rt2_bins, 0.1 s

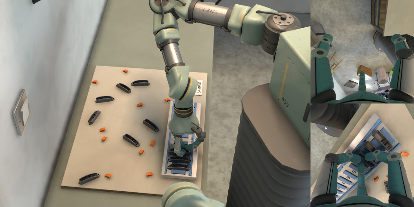R 326 -197 863, 2 19 -98, 97 -22 -3, 12, tips 0 -12 131, 15 7 133, -13 4 132. L 522 292 1106, 0 0 -100, 0 -100 0, 142, tips 0 82 147, 71 -41 147, -71 -41 147. Base. Camera 722 750 2113, -21 -67 -71, -95 31 -1

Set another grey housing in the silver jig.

0 128 128 127 124 128 128 255 128 128 128 128 128 128 128 128 128 128 129 128 128 128 128 0 128 128 128 128 128 128 128 128 128 128 128 128
